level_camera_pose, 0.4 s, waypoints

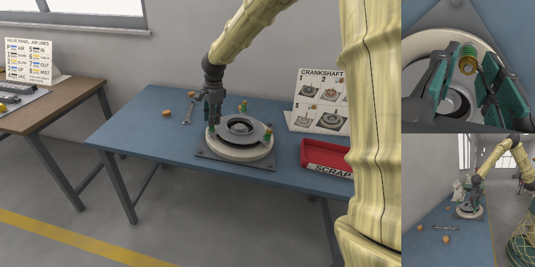R 47 464 683, 0 100 0, -37 0 93, 31. Base. Camera 608, 0 62 78, 100 0 0
R512616421500600500463500593031 B500500500

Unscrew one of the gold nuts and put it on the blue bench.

R512616421501600500547500588031
